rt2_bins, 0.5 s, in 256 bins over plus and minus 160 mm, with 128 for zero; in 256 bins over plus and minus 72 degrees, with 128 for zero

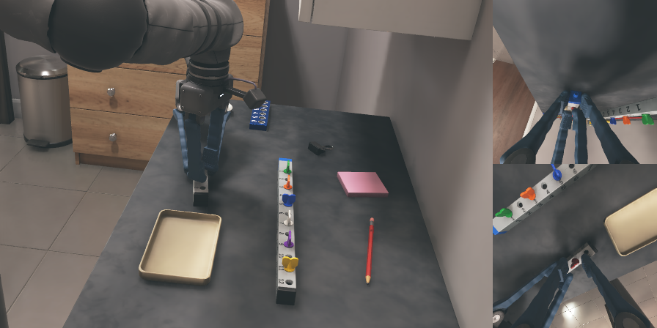R 457 52 47, 0 0 -100, -33 -94 0, 28. L 445 97 23, 13 -70 -71, 98 18 0, 24. Camera 587 -799 525, -6 88 -47, 99 11 8

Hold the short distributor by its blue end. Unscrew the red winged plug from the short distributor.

0 128 128 128 127 128 64 197 128 128 128 128 128 128 255
